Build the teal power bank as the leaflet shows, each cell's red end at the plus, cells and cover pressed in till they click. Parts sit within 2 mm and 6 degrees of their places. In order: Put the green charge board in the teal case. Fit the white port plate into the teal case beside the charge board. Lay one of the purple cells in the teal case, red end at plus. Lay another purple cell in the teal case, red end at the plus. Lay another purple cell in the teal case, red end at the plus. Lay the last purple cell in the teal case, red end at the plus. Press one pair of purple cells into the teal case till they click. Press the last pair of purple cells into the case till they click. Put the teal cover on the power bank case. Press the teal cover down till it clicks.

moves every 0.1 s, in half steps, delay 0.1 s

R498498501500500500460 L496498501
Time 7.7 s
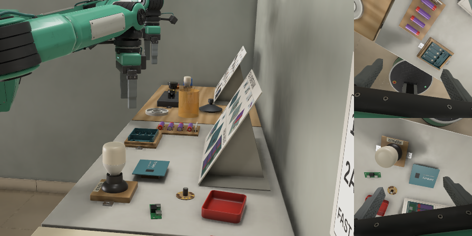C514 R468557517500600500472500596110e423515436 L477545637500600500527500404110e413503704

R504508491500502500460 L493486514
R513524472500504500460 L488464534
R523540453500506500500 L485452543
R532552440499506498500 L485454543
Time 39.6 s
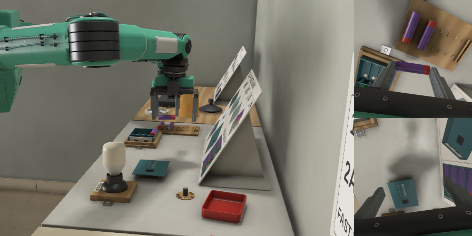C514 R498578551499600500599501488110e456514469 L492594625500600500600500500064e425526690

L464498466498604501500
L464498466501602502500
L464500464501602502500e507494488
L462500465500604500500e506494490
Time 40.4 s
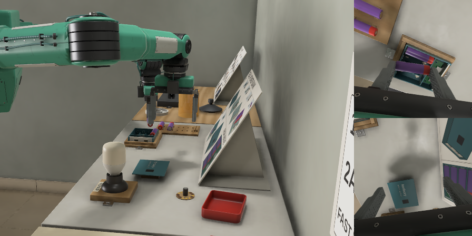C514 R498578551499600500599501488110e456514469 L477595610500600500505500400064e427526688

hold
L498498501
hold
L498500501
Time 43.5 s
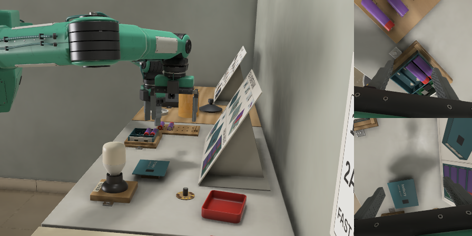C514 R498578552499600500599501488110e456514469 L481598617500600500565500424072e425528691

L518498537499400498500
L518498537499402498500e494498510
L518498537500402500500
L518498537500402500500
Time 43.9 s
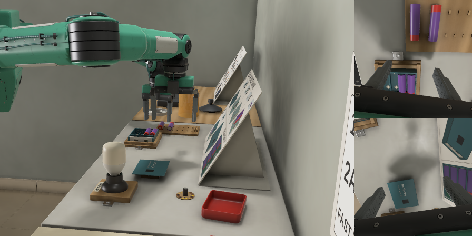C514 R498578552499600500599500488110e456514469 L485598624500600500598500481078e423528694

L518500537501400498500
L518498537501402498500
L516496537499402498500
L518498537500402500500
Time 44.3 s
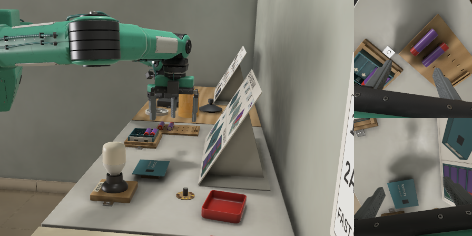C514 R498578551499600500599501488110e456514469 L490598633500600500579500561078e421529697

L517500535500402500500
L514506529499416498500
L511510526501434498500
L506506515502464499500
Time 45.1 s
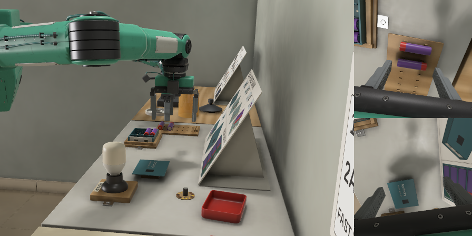C514 R498578551499600500599501488110e456513469 L494600641500600500512500599078e421530698

L512530499
L508532500
L502522499
L498512501
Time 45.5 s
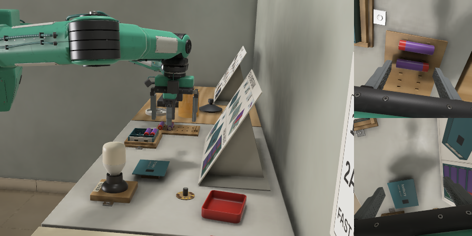C514 R498578552499600500599501488110e456513469 L496605641500600500513500599078e422533695

L498506501
hold
L498500501
L498498501500500500460
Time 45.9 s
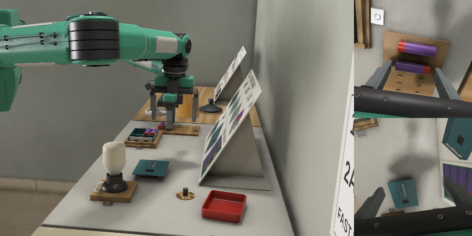C514 R498578552499600500599500488110e456513469 L496607641500600500513500599078e422534695

L496498501500500500460
L497498503499500498460
L499498502499500498490
L498498501500500500490
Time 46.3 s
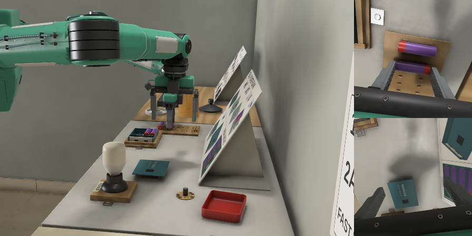C514 R498578551499600500599501488110e456513469 L496608641500600500513500599064e422534695

L498498499500500500490
hold
hold
hold
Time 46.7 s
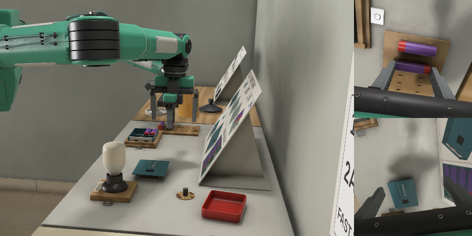C514 R498578552499600500599501488110e456513469 L496608641500600500513500599064e422534695

hold
L497486503
L496472501500502500500
L493456496500514500500e504474499
L489446489500534500500
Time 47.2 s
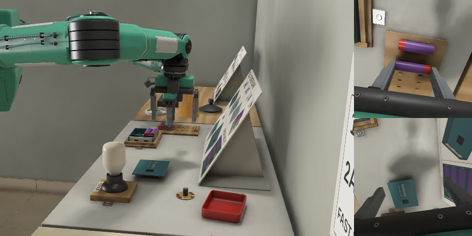C514 R498578552499600500599501488110e456513469 L496604641500600500515500599064e422533696

L479452477499562502500
L471464468499588502500
L468482465500600500500
L470492464500602500500
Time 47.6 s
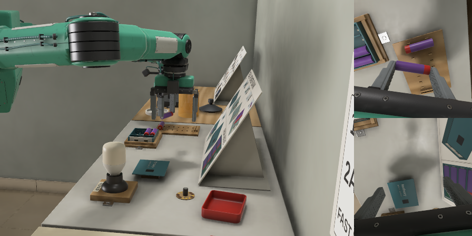C514 R498578551499600500599501488110e455514469 L492595635500600500563500577064e422527697

L468496465501602502500
L468498465501602502500
L468498465498602501500e504496493
L468498465498604501500
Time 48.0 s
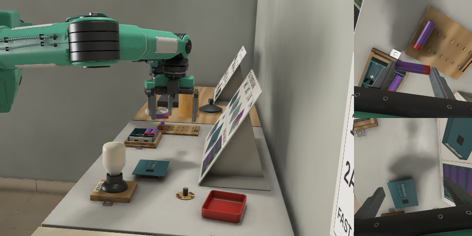C514 R498578551499600500599501488110e456514469 L485594627500600500600500510064e422527696

L468498465501602502500
L469500467501600502500
L469498467498602501500
L468498465498602501500
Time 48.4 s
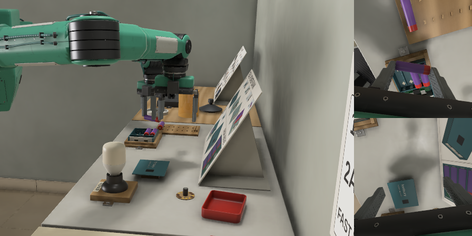C514 R498578551499600500599501488110e456513469 L479594619500600500577500436064e423526694

L468500465501602502500
L470502464501600502500
L474508472500586500500
L478512479500566500500
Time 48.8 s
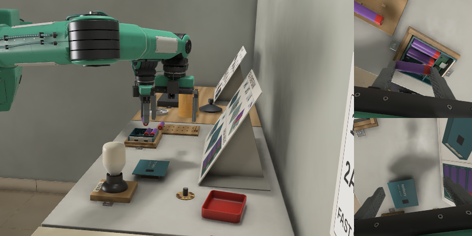C514 R498578551499600500599501488110e456513469 L472595611500600500511500401064e425527691

L487508489500536500500
L495502497500510500500
hold
hold
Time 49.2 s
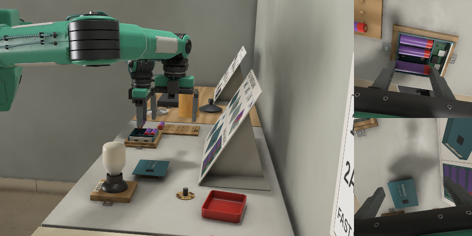C514 R498578552499600500599501488110e456513469 L470597609500600500488500401064e426528690

L499512502e501500498
L499524502e501508498
L499524502
L499520502
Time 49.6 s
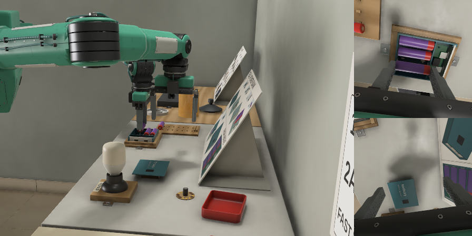C514 R498578551499600500599501488110e456514469 L470601609500600500488500401064e426528689

L498514501
L496510501
L498504501
L498502501
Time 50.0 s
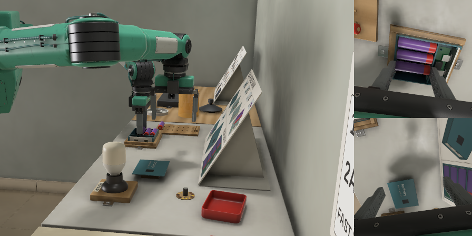C514 R498578551499600500599500488110e455514469 L470604609500600500488500401064e426530689

hold
hold
hold
L499498502500502500510
L499498502500502500508
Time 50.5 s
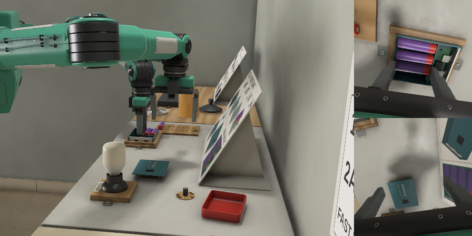C514 R498578551499600500599501488110e455514469 L470604609500600500488500401064e426531689

hold
hold
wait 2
L496488501
L499478502
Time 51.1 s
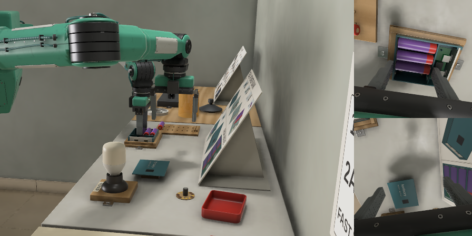C514 R498578551499600500599501488110e456514469 L470604609500600501487500401072e426531689

L506470513
L513470527
L526480551
L537492571498500501506
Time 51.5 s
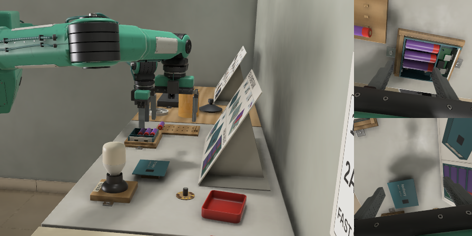C514 R498578551499600500599500488110e456514469 L474598615500600501487501401072e424527693

L542498580
L541498578499500498500
L541498576
L538498575
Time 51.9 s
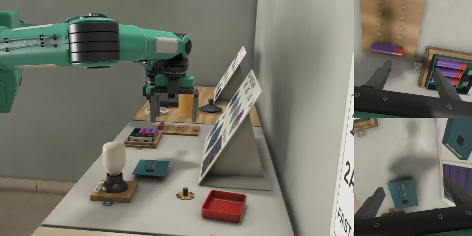C514 R498578552499600500599501488110e456514469 L483598631500600500487500401078e420528698

L530506558
L518510539
L509508520
hold
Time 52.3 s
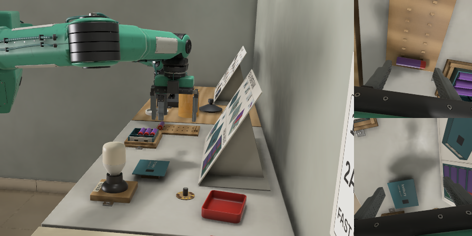C514 R498578552499600500599500488110e455514469 L489600642500600500487500401078e418529702

hold
hold
hold
hold
L490514501
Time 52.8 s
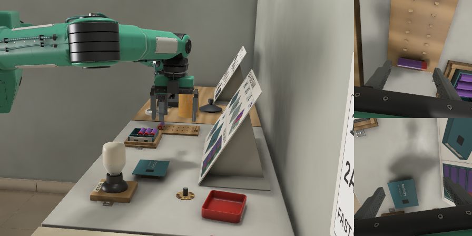C514 R498578552499600500599500488110e455514469 L489600642500600500487500401078e418529702

L484530502500498500500
L488532503
L496522501
L498514501
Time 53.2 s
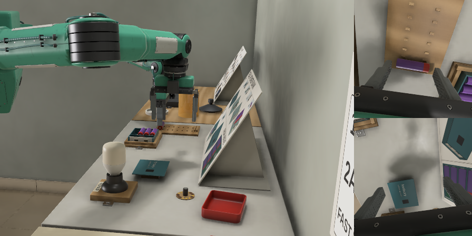C514 R498578552499600500599500488110e455514469 L487606642500600500488500401078e417532702

L498508501
hold
hold
L498498501500500500460
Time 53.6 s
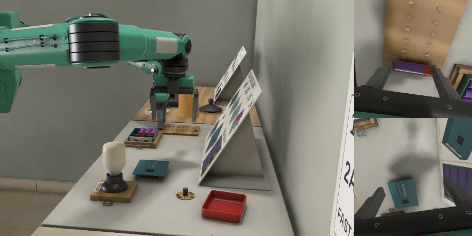C514 R498578552499600500599500488110e455514469 L487608642500600500488500401078e418533702

L498498501500500500460
L498498501500500500460
L498498501500500500490
L498498501500500500490
L498498501500500500490
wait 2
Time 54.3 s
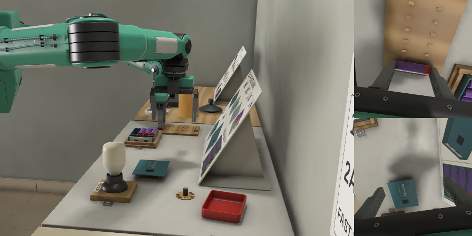C514 R498578552499600500599501488110e455514469 L487608642500600500488500401064e418533702

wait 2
L496486501
L496472499
L495456495
L488446485
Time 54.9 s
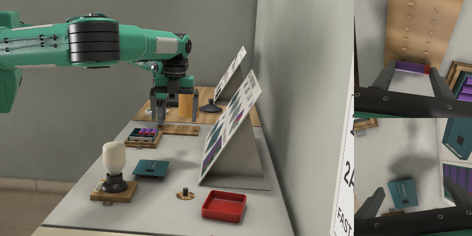C514 R498578552499600500599501488110e455514469 L487602641500600500488500401064e417530702

L471450460
L452464436e510478489
L444480422e513486480
L441494418e520496472
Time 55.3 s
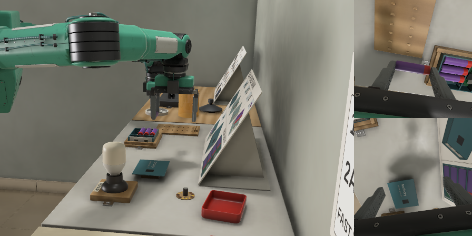C514 R498578552499600500599500488110e455514469 L480594631500600500488500401064e418526701

L442500420
L444500422
L455508439500502500500
L468514459
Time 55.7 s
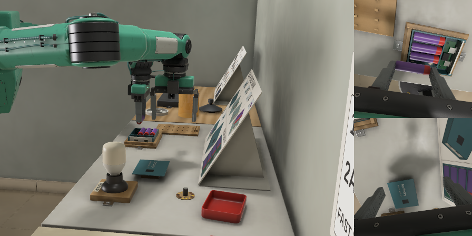C514 R498578551499600500599501488110e456514469 L468595614500600500488500401064e422525695

L483510482
L493502496
hold
hold
L499512502
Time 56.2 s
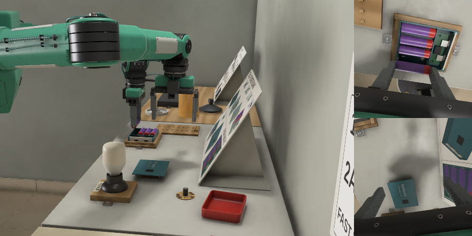C514 R498578552499600500599501488110e456514469 L465597610500600500487500401064e424526692

L499526502
L499528502
L499520502
L498514501
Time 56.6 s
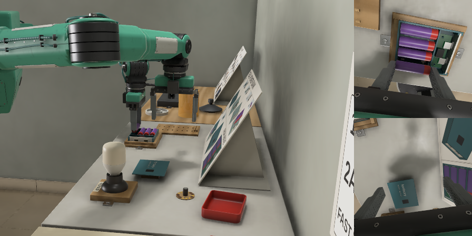C514 R498578551499600500599501488110e456514469 L465601610500600500487500401064e424529692

L498510501
L498504501
L498502501
hold
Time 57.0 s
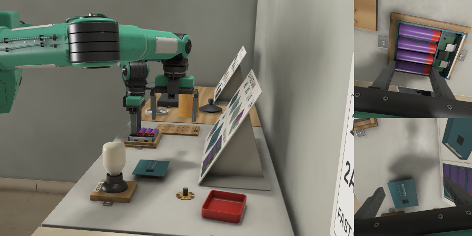C514 R498578551499600500599501488110e455514469 L465604610500600500487500401064e424531692

hold
hold
L499498502500500500510
L499498502500500500508
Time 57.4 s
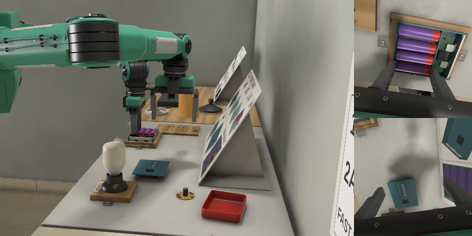C514 R498578551499600500599501488110e455514469 L465604610500600500487500401065e424531692

hold
hold
hold
hold
L496490501
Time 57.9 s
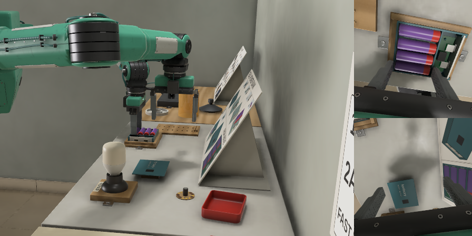C514 R498578551499600500599501488110e456514469 L465604610500600500487500401072e424531692

L498484501
L502486499
L508492498500500500460
L510498499
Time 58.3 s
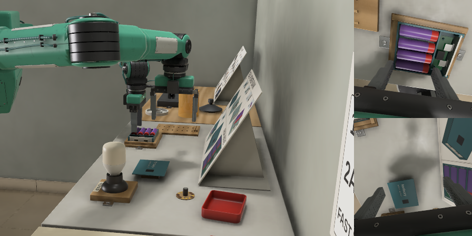C514 R498578551499600500599500488110e456514469 L466602610500600500487500401070e424530692

L508500500
L504502499
L500502500
L499506502
